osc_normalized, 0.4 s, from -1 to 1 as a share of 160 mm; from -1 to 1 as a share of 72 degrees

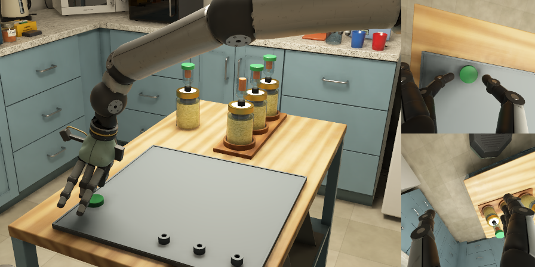R 492 -321 333, 0 0 -100, 0 100 0, 126, tips 0 -75 145, 23 74 147, 0 74 147, -23 74 147. L 674 539 50, 22 10 -97, 42 -91 0, 53, tips 0 36 145, 23 -103 129, 0 -34 146, -23 -102 129. Base. Camera -146 1094 615, 61 -68 -40, -74 -67 1

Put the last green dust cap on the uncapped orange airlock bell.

[0.000, 0.000, 0.000, 0.000, 0.000, 0.000, -1.00, 0.000, 0.000, 0.000, 0.000, 0.000, 0.000, 0.000, 0.000, 0.000, 0.000, 0.000, 0.000, 0.005, -0.005, -0.017, 0.002, 0.003, -0.003, 0.15, 0.000, 0.000, 0.000, 0.000, 0.000, 0.000, 0.000, 0.000, 0.000, 0.000, 0.000, 0.000, 0.000, 0.000, 0.000]
